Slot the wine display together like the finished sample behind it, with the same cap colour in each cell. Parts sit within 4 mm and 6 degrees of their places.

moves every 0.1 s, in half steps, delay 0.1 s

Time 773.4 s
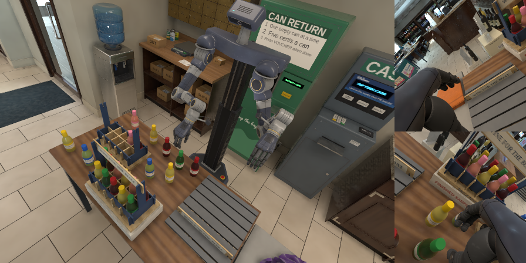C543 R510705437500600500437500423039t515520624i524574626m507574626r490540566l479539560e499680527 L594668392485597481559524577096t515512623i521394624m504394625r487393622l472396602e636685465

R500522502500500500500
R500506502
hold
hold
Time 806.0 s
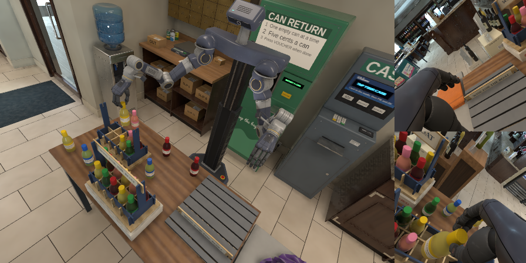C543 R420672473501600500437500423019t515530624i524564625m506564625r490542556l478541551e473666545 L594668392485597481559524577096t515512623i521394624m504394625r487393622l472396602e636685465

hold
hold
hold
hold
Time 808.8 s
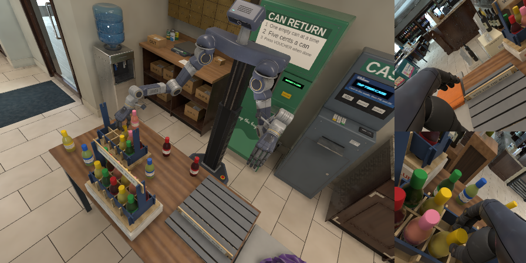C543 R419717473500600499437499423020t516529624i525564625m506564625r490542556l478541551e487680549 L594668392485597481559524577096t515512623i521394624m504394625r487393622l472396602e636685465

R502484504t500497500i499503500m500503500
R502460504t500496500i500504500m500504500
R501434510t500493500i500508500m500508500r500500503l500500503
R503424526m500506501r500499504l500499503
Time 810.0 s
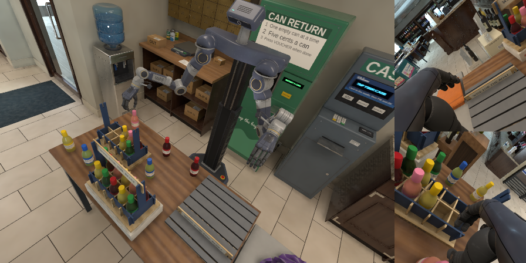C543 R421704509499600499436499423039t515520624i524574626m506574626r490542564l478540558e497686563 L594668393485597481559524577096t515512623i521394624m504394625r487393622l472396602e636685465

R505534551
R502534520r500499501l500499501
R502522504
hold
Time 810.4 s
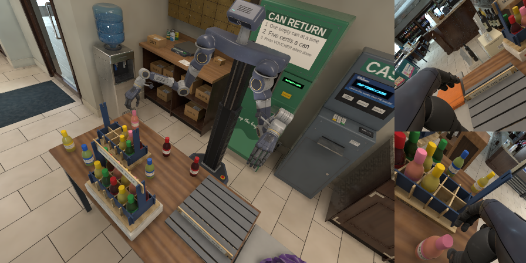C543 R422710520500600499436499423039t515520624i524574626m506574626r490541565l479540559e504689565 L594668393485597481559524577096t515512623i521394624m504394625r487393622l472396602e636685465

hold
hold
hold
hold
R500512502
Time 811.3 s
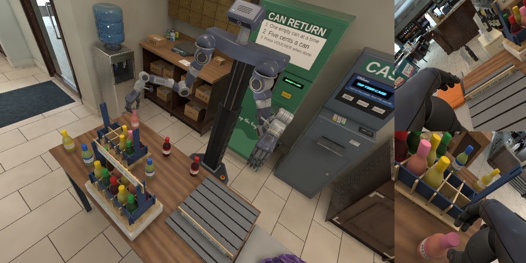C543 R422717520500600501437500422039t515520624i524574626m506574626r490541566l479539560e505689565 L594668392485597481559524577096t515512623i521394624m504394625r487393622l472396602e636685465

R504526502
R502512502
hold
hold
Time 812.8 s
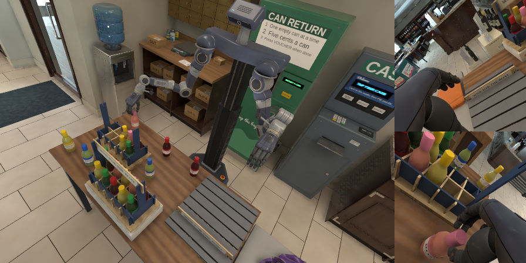C543 R422722520500600500437500423030t515524624i524569626m506568626r490541566l479539560e507690564 L594668392485597481559524577096t515512623i521394624m504394625r487393622l472396602e636685465

Rt500504500i500494500m500494500
Ri500494500m500494500
Rt500501500i500494500m500499500
Rt500504499i500498499m500497498
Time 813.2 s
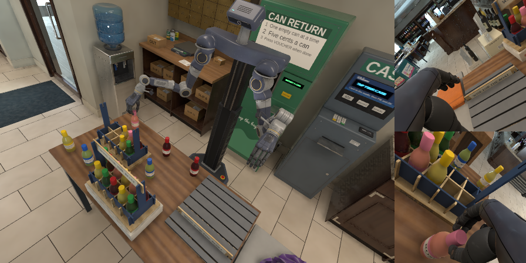C543 R422722520500600500437500423022t515526625i524563626m506563626r490541566l479539560e507690564 L594668392485597481559524577096t515512623i521394624m504394625r487393622l472396602e636685465

Rt501513497i499495498m500494497r500500498l500501498
Rt502520494i498492497m500491496r500500497l501500497
Rt501516496i498493498m500493498
Ri499492498m499492497r500500497l501501497
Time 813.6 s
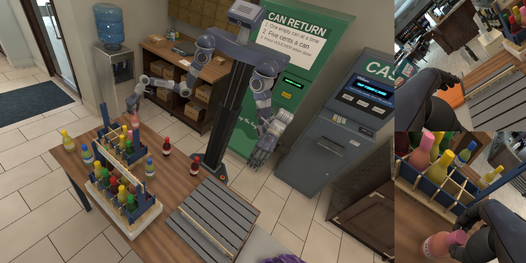C543 R422722520500600500437500423020t515528624i524563625m506563625r490541564l479539558e507690564 L594668392485597481559524577096t515512623i521394624m504394625r487393622l472396602e636685465

R502496502r500500497l501500497
R502490502t501515496
R500478502m500492497r500500497l500500498
R500464502
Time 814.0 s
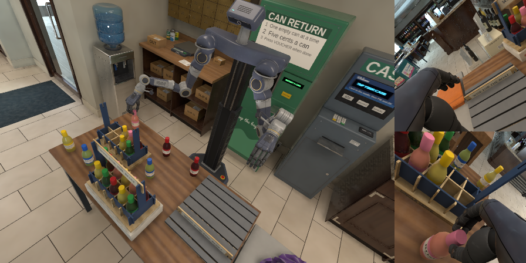C543 R422721520500600500437500422019t515528624i524563626m506562625r491540560l480539554e507690564 L594668392485597481559524577096t515512623i521394624m504394625r487393622l472396602e636685465

R502448500t501517495i498491497r499501497l500500498
R502436500t501519494m500491496l500501498
R502438502t502521493i498489496m500490495e473488511
R502452502r500501498
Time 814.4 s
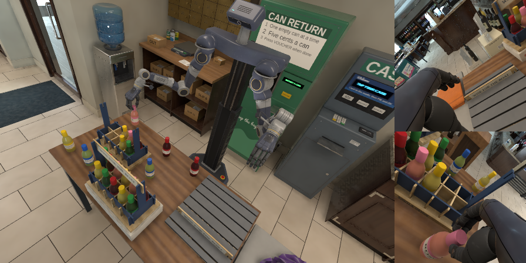C543 R422710520500600500437500423019t515528624i524562626m506562625r490541557l479540552e504689565 L594668392485597481559524577096t515512623i521394624m504394625r487393622l472396602e636685465

R502472502m500490496l500501499
R500486500r500501499
hold
R502498502
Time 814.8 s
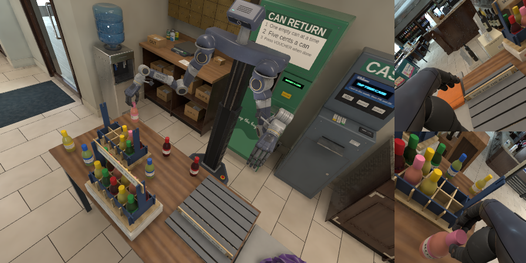C543 R422704520500600500437500423019t515528624i524562625m507562625r490542556l478541551e501687566 L594668392485597481559524577096t515512623i521394624m504394625r487393622l472396602e636685465

hold
hold
R497486488
R489472471
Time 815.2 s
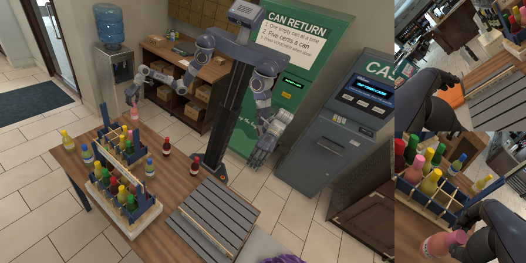C543 R422704520500600500437500423019t515528624i524562625m507562625r490542556l478541551e501687566 L594668392485597481559524577096t515512623i521394624m504394625r487393622l472396602e636685465

R481456454
R476446441
R475438433
R473434431498500502500
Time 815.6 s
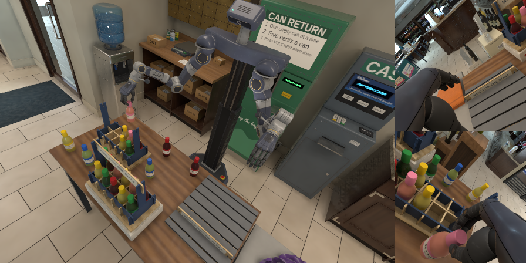C543 R418696510500600500437501422019t515528624i524562625m507563625r490542556l478541551e491682564 L594668392485597481559524577096t515512623i521394624m504394625r487393622l472396602e636685465

R471432429
R473434431
R475436435
R476442441
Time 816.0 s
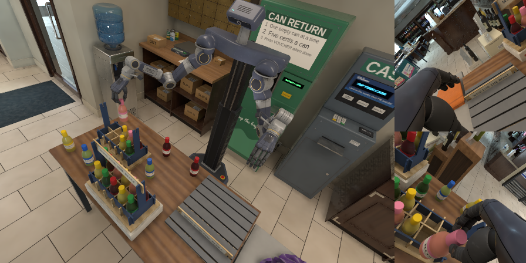C543 R411681492500600500437500422019t515528624i524562625m507563625r490542556l478541551e477672556 L594668392485597481559524577096t515512623i521394624m504394625r487393622l472396602e636685465

R483456454
R491470471
R497484488
R500492498
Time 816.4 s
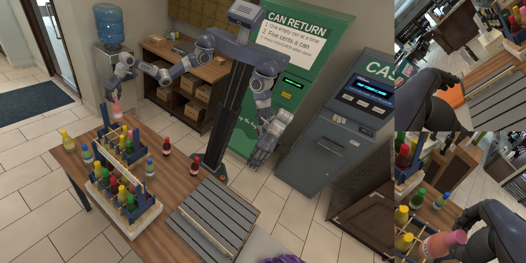C543 R407672483500600500437500422019t515528624i524562625m507563625r490542556l478541551e470663549 L594668392485597481559524577096t515512623i521394624m504394625r487393622l472396602e636685465

hold
R502498502500500502500
R502498502
R502500502
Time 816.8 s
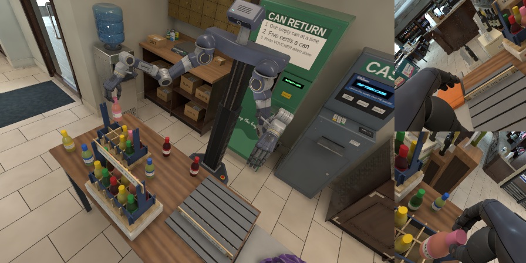C543 R407672483499600500437499423019t515528624i524562625m507562625r490542556l478541551e470663548 L594668393485597481559524577096t515512623i521394624m504394625r487393622l472396602e636685465

R502516502
R502534502
R500554502t503521493r500501500
R500570502e521528512
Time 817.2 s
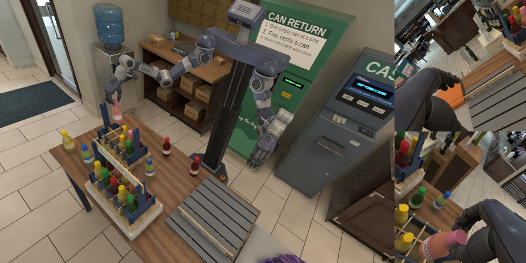C543 R407676483499600500437499422019t515528624i524562625m507563625r490542556l478541551e471665549 L594668392485597481559524577096t515512623i521394624m504394625r487393622l472396602e636685465

R502570504500500502500
R502562502
R502550502
R504542502
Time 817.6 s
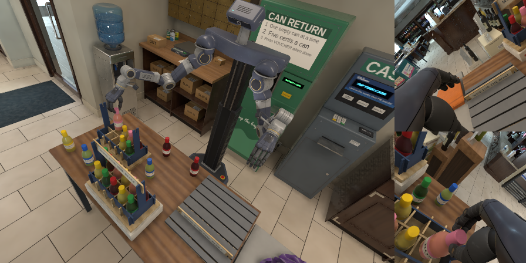C543 R406693483498600500437499422019t516528624i524563625m507562625r490543556l478541551e476671551 L594668392485597481559524577096t515512623i521394624m504394625r487393622l472396602e636685465

R502534502
R502532500
R502538500
R502546502
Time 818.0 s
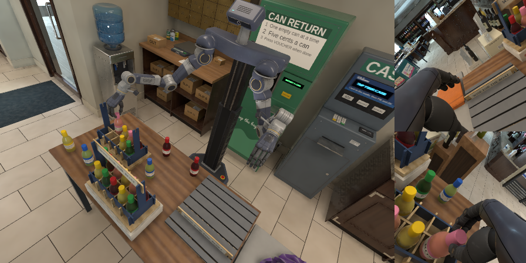C543 R406702483498600500437499422019t516528624i524563625m507562625r490543556l478541551e479673551 L594668392485597481559524577096t515512623i521394624m504394625r487393622l472396602e636685465

R502554502
R502556500
R502546502
R502530502
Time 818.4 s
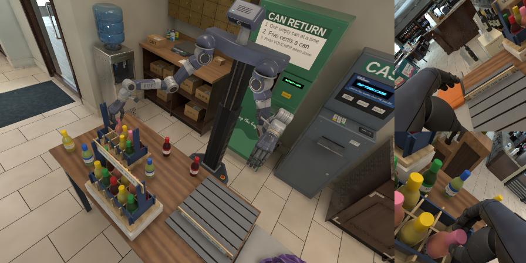C543 R406714483498600500437499422019t516528624i524563625m507562625r490543556l478541551e482676551 L594668392485597481559524577096t515512623i521394624m504394625r487393622l472396602e636685465

R502514502
hold
hold
hold
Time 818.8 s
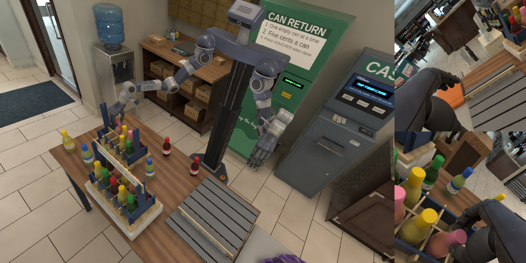C543 R406717483498600500437498422019t516529624i524563625m507562625r490543556l478541551e483677551 L594668392485597481559524577096t515512623i521394624m504394625r487393622l472396602e636685465

R502502502t502516495i498491497m499492497
Rt501505499i499497499m500497499
Rt500499500i500501500m500501500
R502498502t500498500i500502500m500502500
R502482502t500497500i500503500m500503500
R504458502t500496500i500504500m500504500
R512432503t500492500i500509500m500510500r500499502l500500503
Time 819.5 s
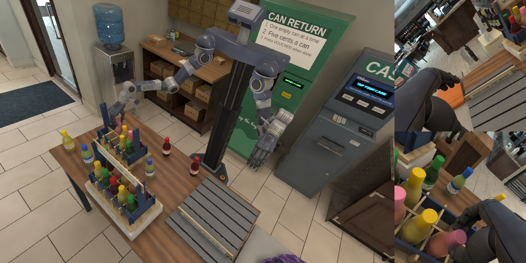C543 R406716483498600500437499422024t516526624i524565625m507565626r490543556l478541551e483677551 L594668392485597481559524577096t515512623i521394624m504394625r487393622l472396602e636685465

R527424507t499495500m500508500r500498506l500499503e493494509
R561450510500500498500r500499504l501498506
R595484514r500499503l500499503
R610498507i499500500r500500502l500500503
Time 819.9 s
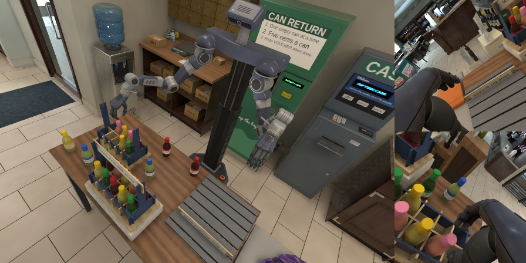C543 R410703483498600499437498423038t516520624i524573626m507573626r490541560l478541554e484678553 L594668392485597481559524577096t515512623i521394624m504394625r487393622l472396602e636685465

R611500495500500498500l500500502
R607500479r500500502
R604500466r500500502
R603502460r500500502l501500501
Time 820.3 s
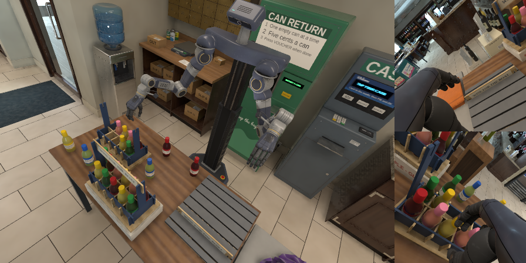C543 R437702483499600499437499423039t515520624i523574626m507574626r490541563l478540558e498687556 L594668393485597481559524577096t515512623i521394624m504394625r487393622l472396602e636685465

R601500458r500500502
R601500458500500498500l500500501
R601500458r500499501e517506492
R601500458r500499501
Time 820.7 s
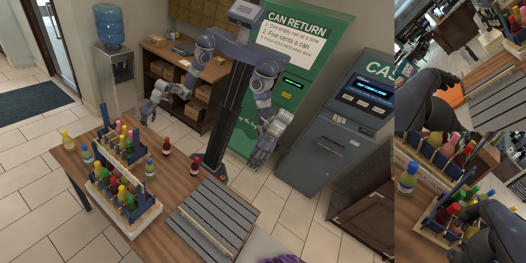C543 R459702473499600499436499423039t515520624i523574626m507574626r490541565l479540559e507690554 L594668392485597481559524577096t515512623i521394624m504394625r487393622l472396602e636685465

R597500460
R588514463
R574530469
R546538485500500498500
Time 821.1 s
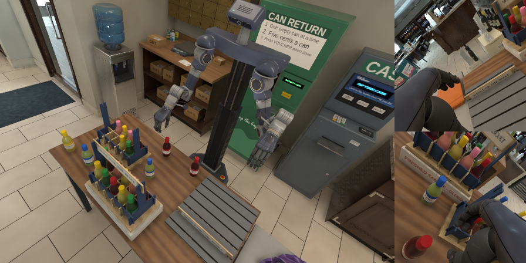C543 R481704464499600500436499423039t515520624i523574626m507574626r490540566l478540559e510691552 L594668392485597481559524577096t515512623i521394624m504394625r487393622l472396602e636685465

R519536496
R502522500
hold
R498500504
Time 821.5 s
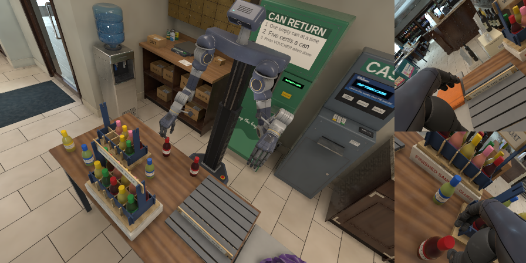C543 R487711461500600500436500423039t515520624i523574626m507574626r490540566l478540559e514692553 L594668392485597481559524577096t515512623i521394624m504394625r487393622l472396602e636685465

hold
hold
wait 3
R498500504
hold
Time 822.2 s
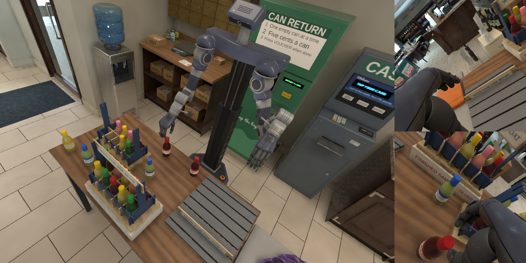C543 R487711461500600500436500423039t515520624i523574626m507574626r490540566l478540559e514692553 L594668392485597481559524577096t515512623i521394624m504394625r487393622l472396602e636685465

hold
hold
R502512504
R502526504
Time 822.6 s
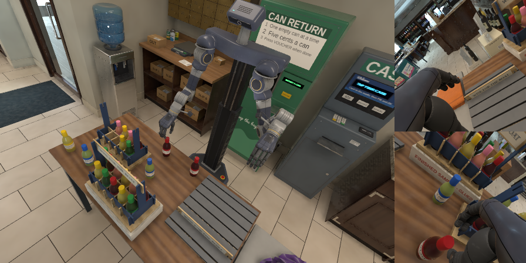C543 R487711461500600500436500423039t515520624i523574626m507574626r490540566l478540559e514692553 L594668392485597481559524577096t515512623i521394624m504394625r487393622l472396602e636685465

R502536504
R502538504
R502534504500498502500
R500526502
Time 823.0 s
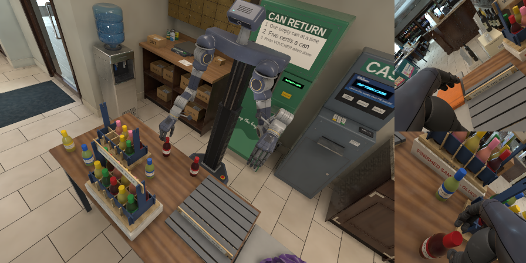C543 R487719462500600500437500423039t515520624i523574626m507574626r490540566l478540559e518693555 L594668392485597481559524577096t515512623i521394624m504394625r487393622l472396602e636685465

R500514502
hold
R500500504
hold
Rt500504500i500495500m500495500
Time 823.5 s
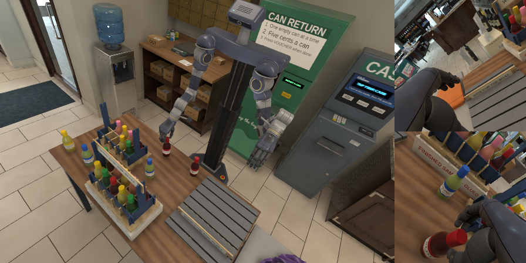C543 R487722462500600500437500422039t515520624i523574626m507574626r490540566l478540559e520693556 L594668392485597481559524577096t515512623i521394624m504394625r487393622l472396602e636685465

Rt500505500m500494500
Ri500495500m500494500
Rt500504500i500494500m500494500
Rt500503500i500495500m500494500
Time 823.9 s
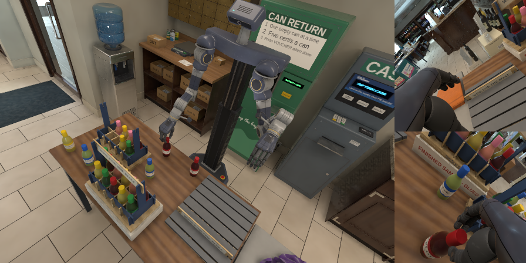C543 R487722462500600500437500422029t515524624i523568626m507568626r490540566l478540559e520693556 L594668392485597481559524577096t515512623i521394624m504394625r487393622l472396602e636685465

Rt500503500i500494500m500494500
Rt500504500i500494499m500494499
Rt500499500i500496500m500499499
Rt500508498i500497499m499496498r500500499
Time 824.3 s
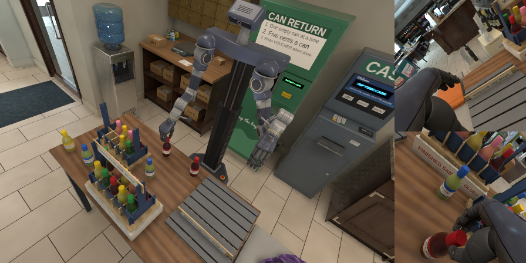C543 R487722462500600500437500422022t515525625i524563626m507562626r490540566l478540559e520693556 L594668392485597481559524577096t515512623i521394624m504394625r487393622l472396602e636685465

Rt501517496i499494498m499493497r500500497l501500498
Rt502523493i498491497m499490496
Ri498490497r500500497l501501497
Rt502521493i498489496m500488495r500500497
R500492502i499488496r500500497l500500498
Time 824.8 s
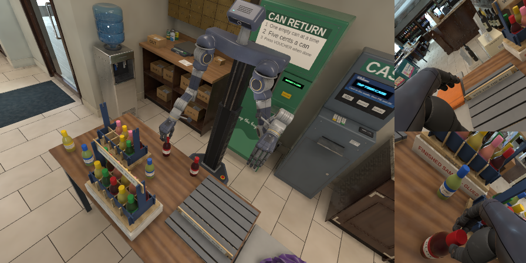C543 R487722462500600500437500422019t515528624i524563626m506562625r490540563l479540557e520693556 L594668392485597481559524577096t515512623i521394624m504394625r487393622l472396602e636685465

R500484502m500488496r500500497l500500498
R500470502r500500497l500500498
R502458502
R502442502r500501498l500501498
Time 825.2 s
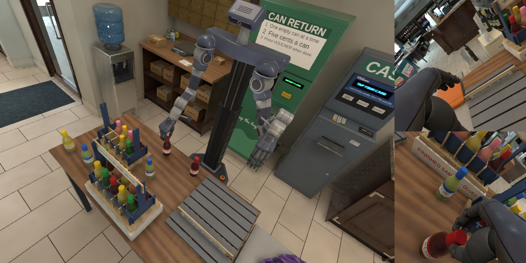C543 R487719462500600500437500422019t515528624i525562625m506562626r490540560l479540554e519693555 L594668392485597481559524577096t515512623i521394624m504394625r487393622l472396602e636685465

R500434502e460490480
R500446504
R500462504r499501499l500501498
R500480502
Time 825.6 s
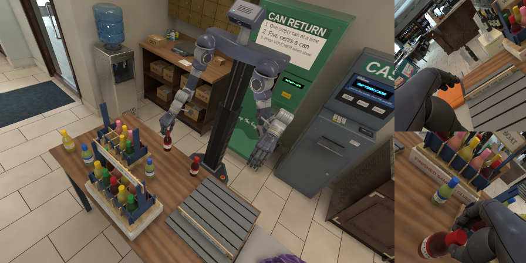C543 R487707462499600500437499422019t515528624i525562625m506562626r490541558l478541553e512691552 L594668392485597481559524577096t515512623i521394624m504394625r487393622l472396602e636685465

R500492502
Rr500501499
hold
R500494504
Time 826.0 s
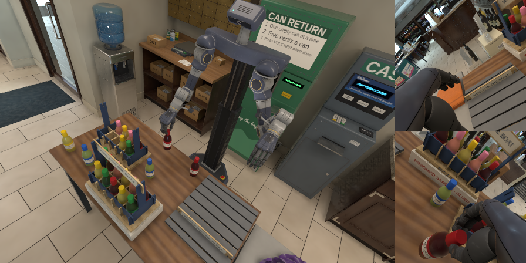C543 R487705462500600500437500422019t515528624i525562625m506562626r490542557l478542551e511691551 L594668392485597481559524577096t515512623i521394624m504394625r487393622l472396602e636685465

R500478504
R500458502
R498434502
R496414502
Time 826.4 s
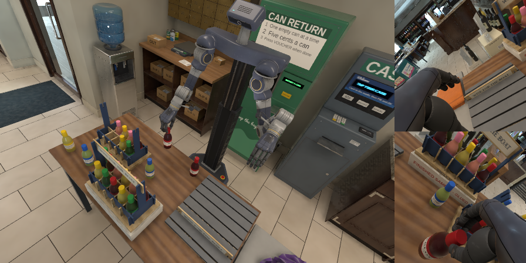C543 R487700462500600500437500422019t515528624i525562625m506562626r490542556l478542551e508690549 L594668392485597481559524577096t515512623i521394624m504394625r487393622l472396602e636685465

R486404503
R474402503
R453410503
R435422503e437450467
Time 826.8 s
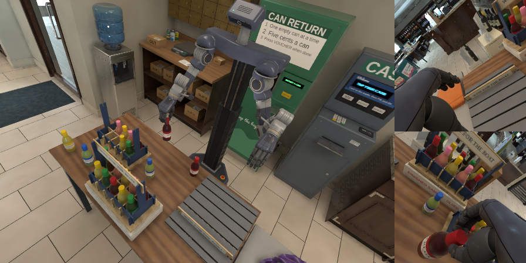C543 R483680462499600500437499422019t515528624i525562625m506562626r490542556l478542551e496683539 L594668392485597481559524577096t515512623i521394624m504394625r487393622l472396602e636685465

R419442504502502500500
R407460503
R401476504500500502500
R399488504
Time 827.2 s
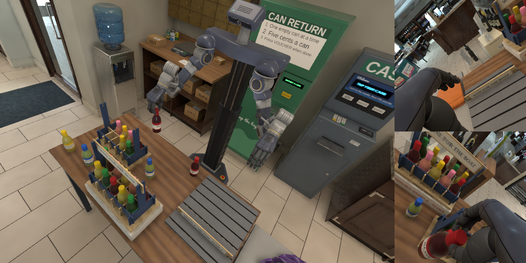C543 R466667461500600501436501423019t515528624i525562625m506562626r490542556l478542551e484673534 L594668392485597481559524577096t515512623i521394624m504394625r487393622l472396602e636685465

R399496504
R397498504
R397498502
R399498502
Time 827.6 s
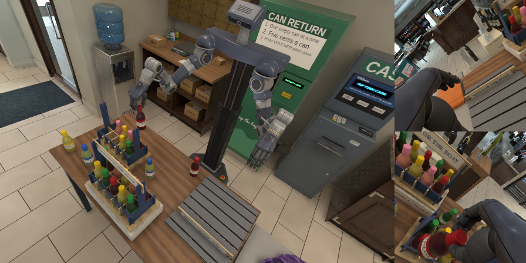C543 R443666462499600501437500423019t515528624i525562625m506562626r490542556l478542551e478668535 L594668392485597481559524577096t515512623i521394624m504394625r487393622l472396602e636685465

R399498504
R401498502500500504500
R407506503t503521494i497488496r500501499e472460499
R421516502
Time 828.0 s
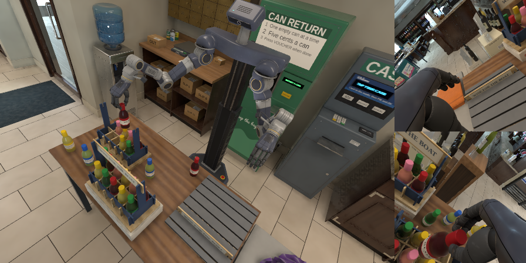C543 R420666461499600501437500422019t515528624i525562625m506562626r490542556l478542551e472660534 L594668392485597481559524577096t515512623i521394624m504394625r487393622l472396602e636685465

R451524503
R484528500
R500520502
hold
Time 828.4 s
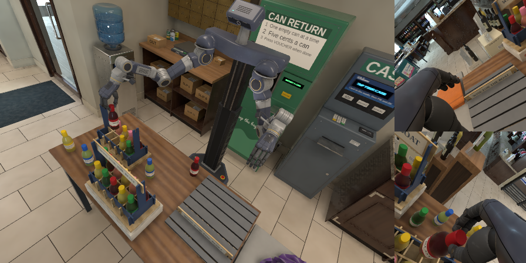C543 R408670461498600501437500422019t516527624i524562625m506561626r490543556l478542551e469656534 L594668392485597481559524577096t515512623i521394624m504394625r487393622l472396602e636685465

R504498502500502502500
R502498500
hold
R502500502
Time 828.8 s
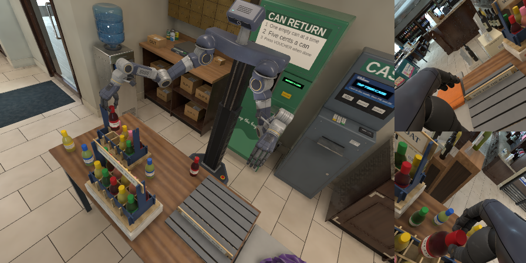C543 R408672461497600501436499423019t516527624i524562625m506561626r490543556l478542551e470657535 L594668392485597481559524577096t515512623i521394624m504394625r487393622l472396602e636685465

R504514500
R504534498
R504554498500500502500t501522493i498489496m499490495
R502568500
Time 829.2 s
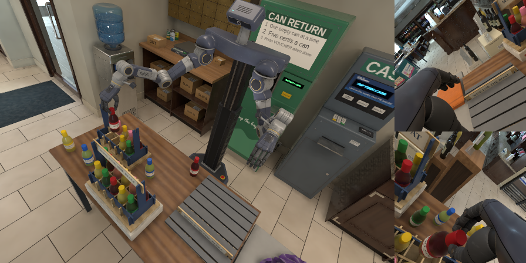C543 R409677461497600501436499423019t516527624i524562625m506561626r490543556l478542551e471659535 L594668392485597481559524577096t515512623i521394624m504394625r487393622l472396602e636685465

R502568500
R502560502
R502550502
R502542502
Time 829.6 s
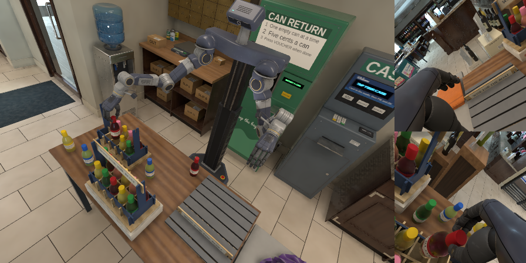C543 R409692460497600501436499423019t516527624i524562625m506561625r490543556l478542551e475665536 L594668392485597481559524577096t515512623i521394624m504394625r487393622l472396602e636685465

R502534502
R502532502
R502538502
R502546502
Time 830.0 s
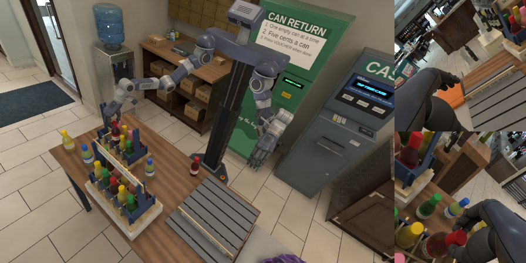C543 R409701460497600501436499423019t516527624i524562625m506561625r490543556l478542551e477668537 L594668392485597481559524577096t515512623i521394624m504394625r487393622l472396602e636685465

R502554502
R502556502t500522493
R502544502
R502530502
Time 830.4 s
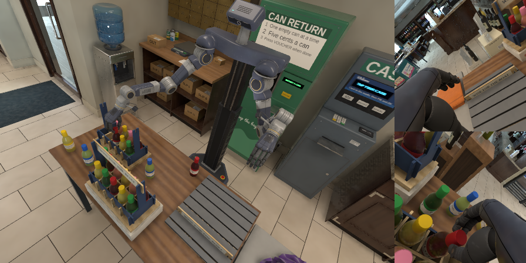C543 R409713461497600501436499423019t516527624i524562625m506561625r490543556l478542551e479670537 L594668392485597481559524577096t515512623i521394624m504394625r487393622l472396602e636685465

R502514502
R502502502
hold
hold
